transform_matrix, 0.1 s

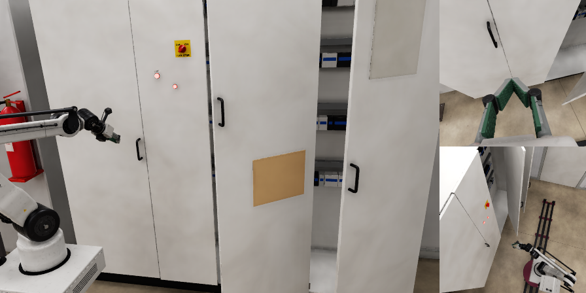R 486 -138 1215, 78 -7 -62, -9 -100 0, 0. Base. Camera -1000 -967 1695, 93 20 -31, 20 -98 -4
matrix: 0.619 -0.094 0.780 0.486 -0.057 -0.996 -0.074 -0.138 0.784 0.001 -0.621 1.215; gripper: 0.000
base: 0.000 0.000 0.000

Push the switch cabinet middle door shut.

matrix: 0.616 -0.108 0.780 0.457 -0.067 -0.994 -0.085 -0.152 0.785 0.000 -0.620 1.215
